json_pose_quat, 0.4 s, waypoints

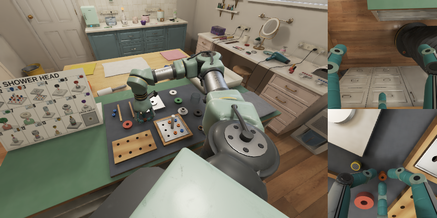R 431 -337 40, 0 0 -100, -85 52 0, 24, tips 0 -21 146, 18 10 146, -17 10 146. L 367 355 261, 0 0 -100, 0 -100 0, 142, tips 0 82 147, 71 -41 147, -71 -41 147. Base. Head -51 45. Camera 76 -63 552, 44 -55 -71, -77 -63 0
{"right": {"position": [0.431, -0.337, 0.040], "rotation": [0.001, 0.488, -0.873, -0.002], "gripper": 0.024, "thumb": [0.000, -0.021, 0.146], "index": [0.018, 0.010, 0.146], "middle": [-0.017, 0.010, 0.146]}, "left": {"position": [0.367, 0.355, 0.261], "rotation": [0.001, 1.000, -0.001, -0.001], "gripper": 0.142, "thumb": [0.000, 0.082, 0.147], "index": [0.071, -0.041, 0.147], "middle": [-0.071, -0.041, 0.147]}, "base": [0.000, 0.000, 0.000], "head": [-0.886, 0.786]}

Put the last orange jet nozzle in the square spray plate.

{"right": {"position": [0.431, -0.337, 0.037], "gripper": 0.018, "thumb": [0.000, -0.015, 0.147], "index": [0.015, 0.009, 0.147], "middle": [-0.014, 0.009, 0.146]}, "left": {"rotation": [0.001, 1.000, 0.000, 0.000]}}
